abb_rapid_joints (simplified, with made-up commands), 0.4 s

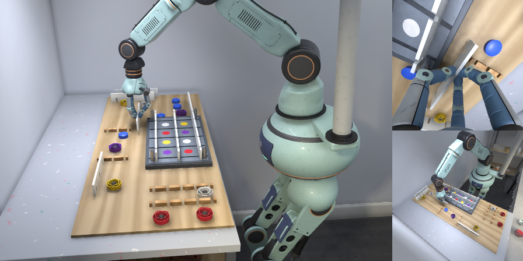R joints 20 42 87 7 47 -25, 525 -184 63, 0 5 -100, 100 0 0, 0, tips 0 -11 145, 4 4 145, -5 4 144. Torso joints 300. Base. Camera 448 1194 685, -9 -89 -45, -99 11 0
MoveAbsJ [20.2,42.3,86.6,6.9,46.5,-24.8], v10, fine, tool0;
g_MoveTo 0.0;
Set_thumb [0.0,-10.5,144.6];
Set_index [3.9,4.4,145.0];
Set_middle [-5.3,4.4,144.5];
Set_torso [300.2];
Set_base [0.0,0.0,0.0];

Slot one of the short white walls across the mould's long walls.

MoveAbsJ [18.8,34.8,91.9,5.9,48.3,-31.6], v150, fine, tool0;
g_MoveTo 56.1;
Set_thumb [0.0,26.5,112.4];
Set_index [-35.8,-21.0,90.1];
Set_middle [34.7,-20.7,91.5];
Set_base [-0.2,0.0,0.0];
